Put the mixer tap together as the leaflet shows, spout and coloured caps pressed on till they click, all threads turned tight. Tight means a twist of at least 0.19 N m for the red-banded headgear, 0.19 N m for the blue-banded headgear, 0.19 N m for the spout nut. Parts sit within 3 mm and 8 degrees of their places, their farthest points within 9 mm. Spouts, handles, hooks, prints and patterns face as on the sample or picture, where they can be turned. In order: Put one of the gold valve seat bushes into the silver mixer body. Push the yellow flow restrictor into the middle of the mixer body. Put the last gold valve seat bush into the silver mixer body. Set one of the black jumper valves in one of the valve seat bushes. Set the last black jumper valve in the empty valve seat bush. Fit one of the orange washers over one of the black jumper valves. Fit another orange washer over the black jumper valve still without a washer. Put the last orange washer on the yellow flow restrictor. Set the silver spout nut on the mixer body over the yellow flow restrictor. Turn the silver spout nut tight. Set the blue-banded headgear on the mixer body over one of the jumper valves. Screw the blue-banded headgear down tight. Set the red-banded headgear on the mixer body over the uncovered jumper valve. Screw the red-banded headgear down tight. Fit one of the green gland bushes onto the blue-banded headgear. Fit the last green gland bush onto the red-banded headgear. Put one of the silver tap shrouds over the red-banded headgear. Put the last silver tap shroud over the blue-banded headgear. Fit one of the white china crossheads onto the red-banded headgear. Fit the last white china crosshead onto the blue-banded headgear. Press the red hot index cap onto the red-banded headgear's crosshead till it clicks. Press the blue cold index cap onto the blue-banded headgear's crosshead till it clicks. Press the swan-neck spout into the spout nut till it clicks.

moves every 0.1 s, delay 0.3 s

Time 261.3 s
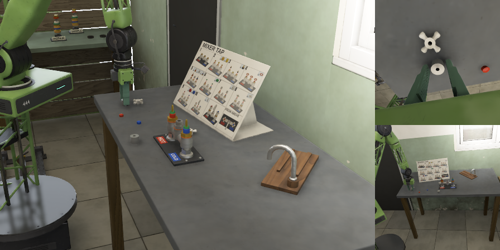C524 R438655649500600500536500407037e414479658

hold
R500500500500500500493
hold
hold
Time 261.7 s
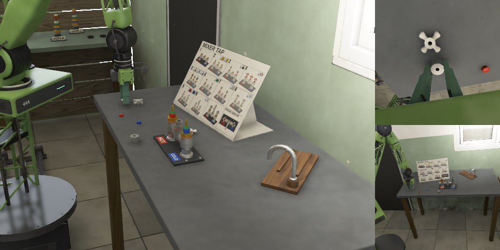C524 R438655649500600500536500407026e414479658

R500494499
R501487498
R506482490
R512481481
R519481469499500499500
R524481461498500499500
R526482456498500499500
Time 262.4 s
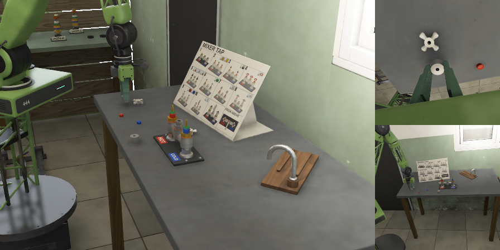C524 R439650648500600500536500407026e409476658

R527483455
R527482455498500499500
R528482455
R528482455497500499500
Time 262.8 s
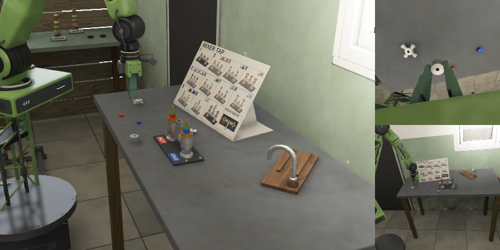C524 R449642632501600498536498407026e404474652

R528482455
R528482455498501499500
R527482455498500499500
R527483455498500499500
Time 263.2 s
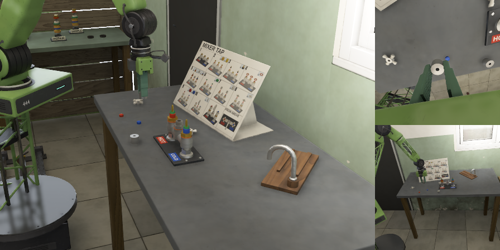C524 R461634613501600496536496407026e403475645

R527482455498500499500
R526483457498500499500
R524484460498500499500
R521489466
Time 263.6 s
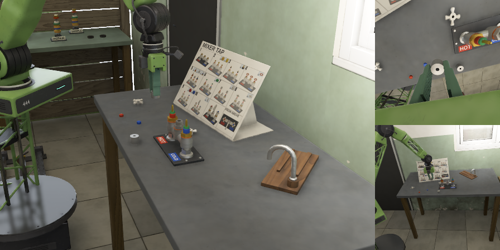C524 R472627594502600494536493407026e404478638

R516494473498500500500
R511503484
R506508492
R502508497
